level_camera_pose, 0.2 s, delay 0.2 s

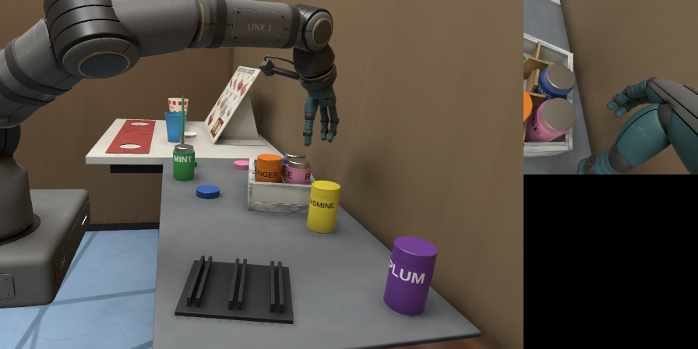R 118 135 720, 0 100 -1, 58 1 81, 64, tips 12 1 104, 18 78 105, 3 78 105. Base. Camera 293, 2 29 96, 100 -7 0
R529534430500600499558501581064t500500500i500500500m500500500 B500500500

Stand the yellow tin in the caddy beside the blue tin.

R532541416500600499558501581064t500501500
